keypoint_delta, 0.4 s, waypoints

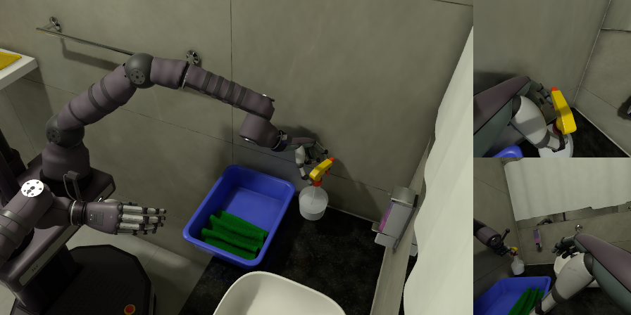R -240 815 661, 71 53 46, 69 -43 -57, 114, tips 15 -24 137, 21 109 141, 4 109 141, -13 110 136, -28 111 118. L 246 866 839, 51 73 -45, -72 7 -69, 43, tips 14 -3 140, 15 -82 140, 6 -38 65, -9 -36 58, -23 -36 52. Camera 1102, 0 69 73, 100 0 0

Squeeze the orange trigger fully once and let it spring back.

R499500500 L423457512534499529499501519t502491500i501510499m500500500r500500500l500500500
